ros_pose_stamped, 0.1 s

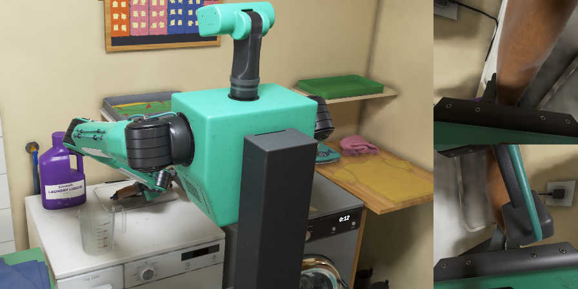R 665 -93 96, 82 18 -54, 52 16 84, 4. L 697 40 58, 84 7 -54, -52 -16 -84, 26. Base. Camera -1005 691 991, 80 -47 -38, -49 -87 5
right_pose: {position: {x: 0.6646, y: -0.0935, z: 0.0955}, orientation: {x: 0.534, y: 0.697, z: 0.365, w: 0.310}}
right_gripper: {position: 0.0041}
left_pose: {position: {x: 0.6971, y: 0.0400, z: 0.0584}, orientation: {x: -0.679, y: 0.554, z: -0.346, w: 0.335}}
left_gripper: {position: 0.0262}
base: {forward: 0.0000, left: 0.0000, turn_left: 0.000}

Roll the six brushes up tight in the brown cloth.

right_pose: {position: {x: 0.6664, y: -0.0934, z: 0.0945}, orientation: {x: 0.533, y: 0.697, z: 0.365, w: 0.311}}
right_gripper: {position: 0.0051}
left_pose: {position: {x: 0.6989, y: 0.0401, z: 0.0584}, orientation: {x: -0.679, y: 0.554, z: -0.345, w: 0.335}}
left_gripper: {position: 0.0242}
